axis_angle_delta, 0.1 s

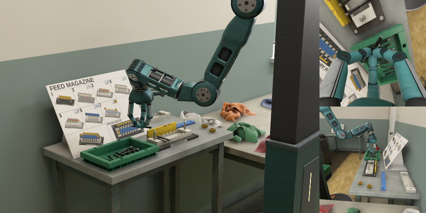R 486 86 110, 3 0 -100, -49 87 -1, 3, tips 0 -12 152, 7 4 150, -7 4 150. Base. Camera -785 1507 707, 61 -74 -27, -77 -64 0

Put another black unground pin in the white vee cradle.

position: -1.2 -5.4 -0.1; rotation: 0.00 0.05 -1.00 15.5; gripper: 0.0; thumb: 0.0 0.4 -0.2; index: -0.3 -0.1 -0.1; middle: 0.3 -0.1 -0.1
base: 0.0 0.0 0.0
